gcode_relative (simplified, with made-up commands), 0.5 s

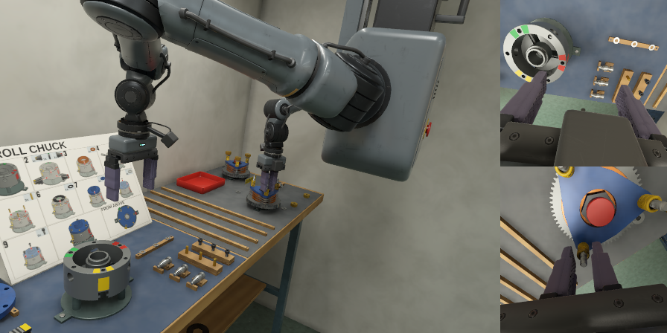R 371 -291 953, 0 0 -100, -49 -87 0, 24. L 447 294 1074, 0 0 -100, 0 -100 0, 94. Base. Camera -107 831 1376, 43 -86 -28, -87 -48 14

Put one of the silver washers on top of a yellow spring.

T1 G91 G1 X90.4 Y-54.9 Z27.3
